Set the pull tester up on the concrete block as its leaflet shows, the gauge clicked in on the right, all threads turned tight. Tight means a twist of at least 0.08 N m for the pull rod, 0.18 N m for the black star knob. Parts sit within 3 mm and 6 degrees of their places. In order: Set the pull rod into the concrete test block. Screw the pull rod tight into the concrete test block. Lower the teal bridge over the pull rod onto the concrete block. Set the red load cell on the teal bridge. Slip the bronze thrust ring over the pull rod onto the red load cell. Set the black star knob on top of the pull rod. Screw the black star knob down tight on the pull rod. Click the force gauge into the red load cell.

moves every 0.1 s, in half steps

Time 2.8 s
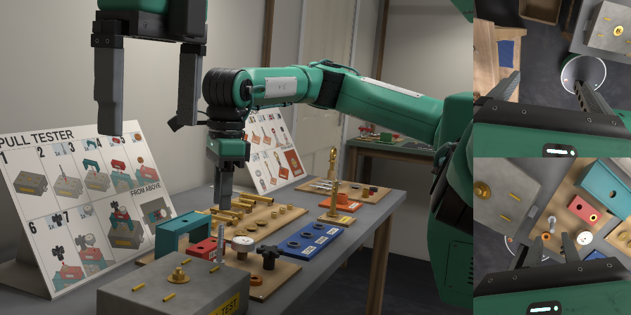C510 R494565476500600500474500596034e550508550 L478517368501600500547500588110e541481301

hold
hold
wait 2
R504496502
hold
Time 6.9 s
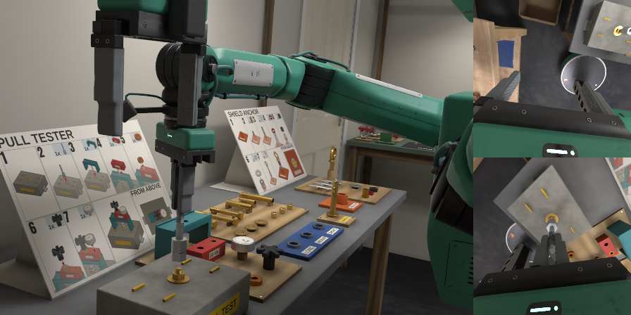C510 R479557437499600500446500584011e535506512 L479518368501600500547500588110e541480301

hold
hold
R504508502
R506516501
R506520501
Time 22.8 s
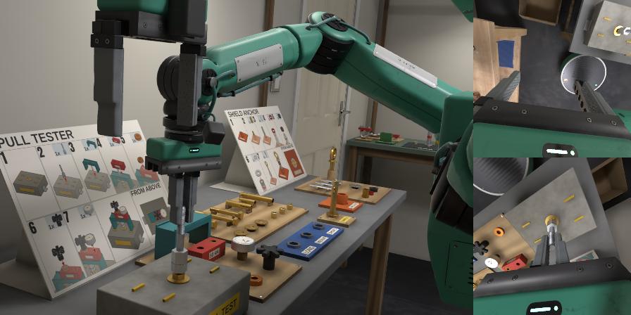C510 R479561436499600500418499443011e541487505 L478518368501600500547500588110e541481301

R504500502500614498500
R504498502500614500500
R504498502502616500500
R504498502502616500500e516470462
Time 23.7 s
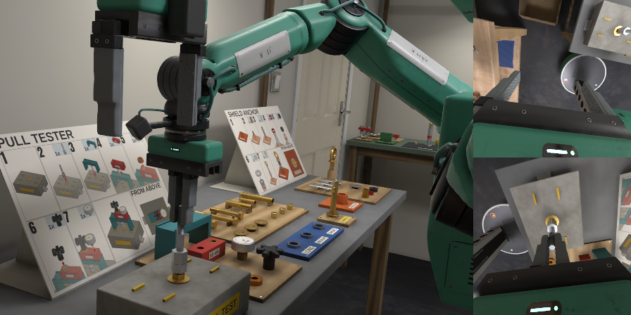C510 R479561436499600499414499551011e545477497 L478518368501600500547500588110e541480301

hold
hold
R504498502500498500510
hold
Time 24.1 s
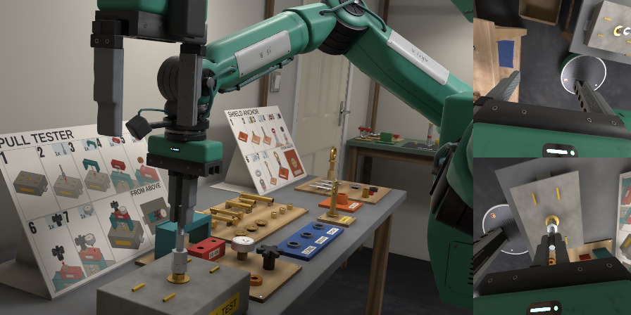C510 R479561436499600499414499551012e545477497 L478518368501600500547500588110e541480301

hold
R502498502
R502498502500474500500
R502498500500430500500
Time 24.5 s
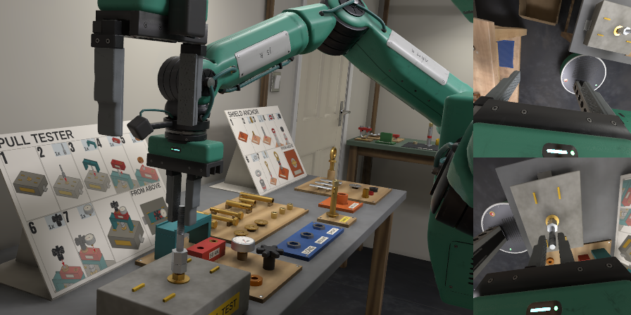C510 R479561437499600500410499545021e545477498 L479518368501600500547500588110e541481301

R502498500500398500500
R502498502500386500500
R502498502500386500500
R502498502500384500500
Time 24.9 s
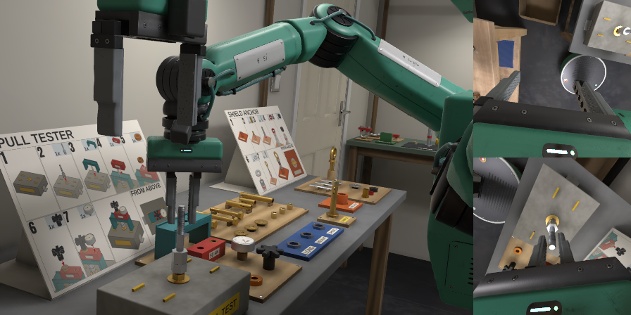C510 R479561437500600500405499469021e542484503 L478518368501600500547500588110e541481301

R502498500500386500500
R502498500500386500500
R504500502500384502500e489526511
R504500502498384502500
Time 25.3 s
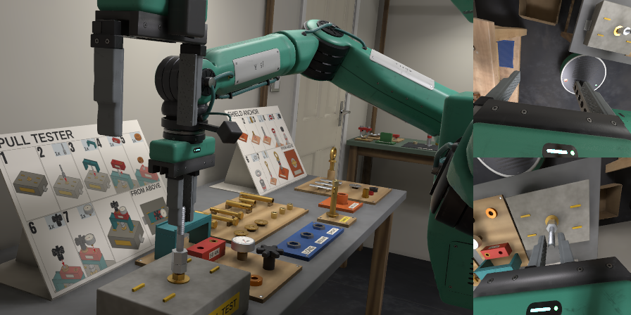C510 R479562437499600500460500408021e539490507 L478518368501600500547500588110e541481301

R504498500498386500500
R502498502500386500500
R502498502500386500500
R502498500500386500500
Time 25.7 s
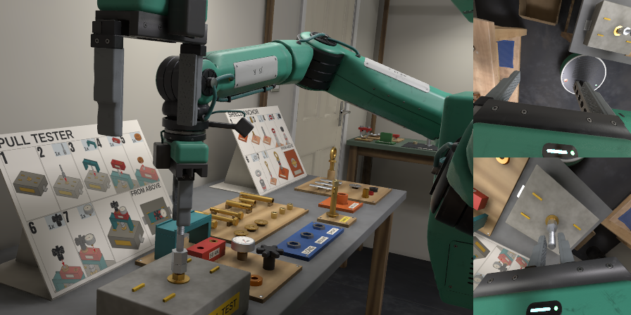C510 R479561437499600500541500409021e537496510 L478518368501600500547500588110e541481301

R502498500500386500500
R504498502500386500500
R504498502500384500500e496518504
R502498502500384500500
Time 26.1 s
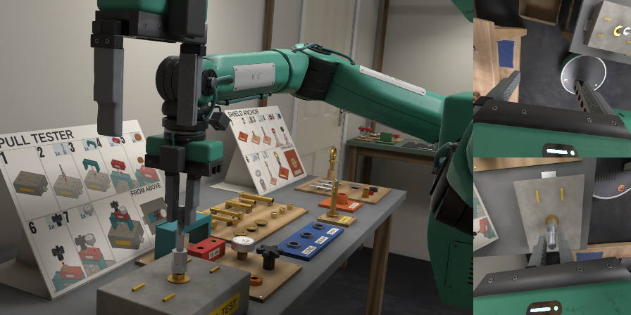C510 R479562437499600500596501470021e536501511 L478518368501600500547500588110e541481301

R504498500500386500500
R504498500500386500500
R502498502498384500500
R502498502500386500500
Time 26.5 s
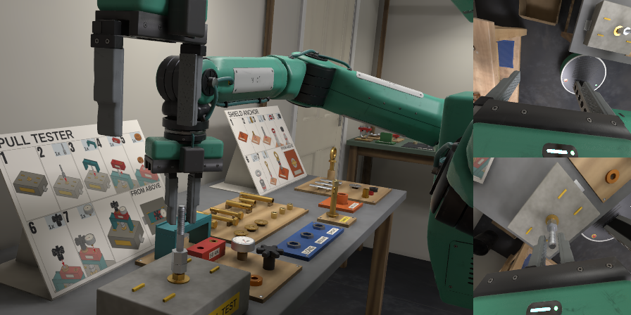C510 R479561437499600500586501551021e535506512 L478518368501600500547500588110e541481301

R504498502500386500500
R504498500500384500500
R502498502500410500500
R502500500500456500500
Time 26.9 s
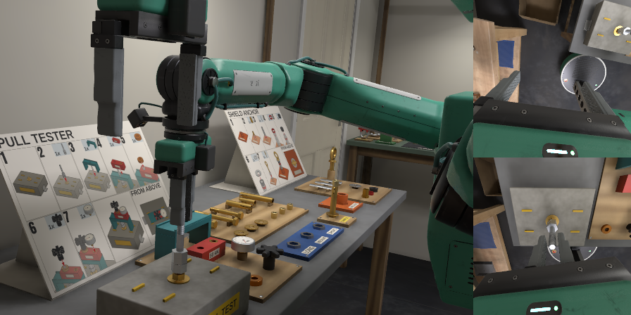C510 R479561437499600500525500597021e534509513 L478518368501600500547500588110e541481301

hold
hold
hold
R504496502500500500479
hold
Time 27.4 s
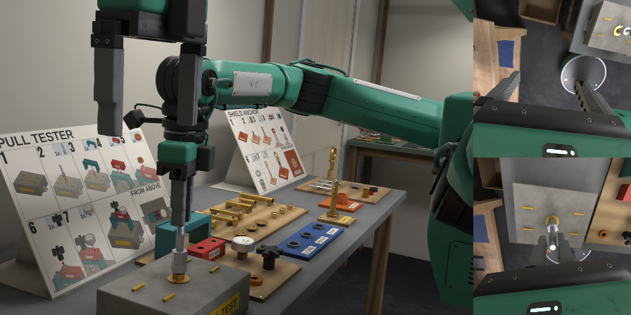C510 R479562437499600500520500598017e534510513 L478518368501600500547500588110e541481301

R502498502
hold
R502498500500526500500
R502498500500570500500e501486492
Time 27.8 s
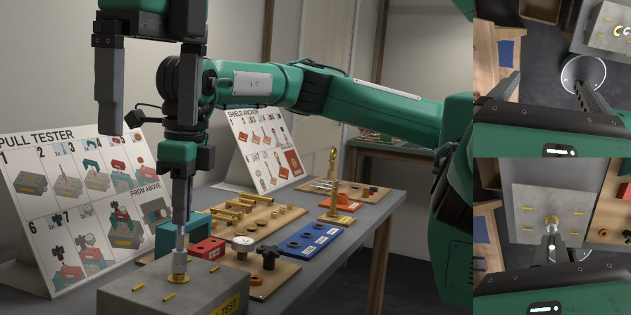C510 R479561437500600500527500596011e534509513 L479518368501600500547500588110e541481301

R502498500500602500500
R502498500500614500500
R502498500500614500500
R502498500500614500500
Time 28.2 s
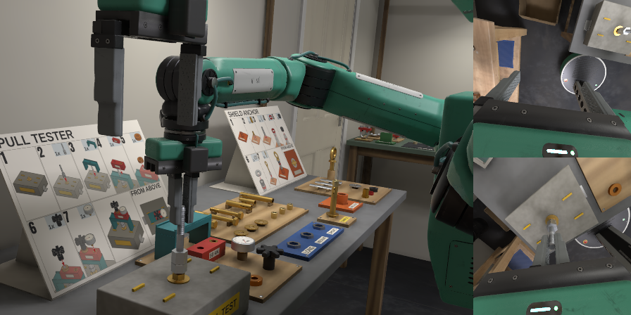C510 R479562437499600499587501549011e535505512 L479518368501600500547500588110e541481301

R502498500502614500500
R502498500502616500500
R502498500500614500500
R504498500500616500500
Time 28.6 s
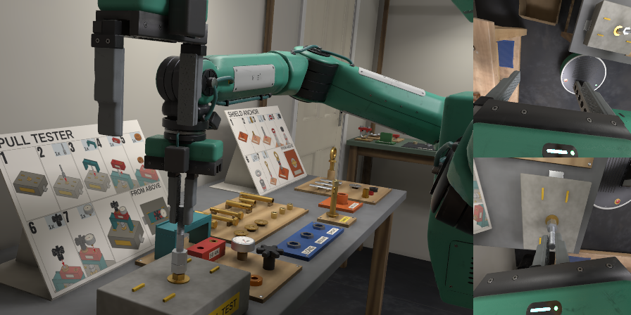C510 R479562437499600499595501468011e536502511 L479518368501600500547500588110e541481301

R504498500502614500500e507474487
R504498500500614500500
R504498500500614500500
R504498500500614500500
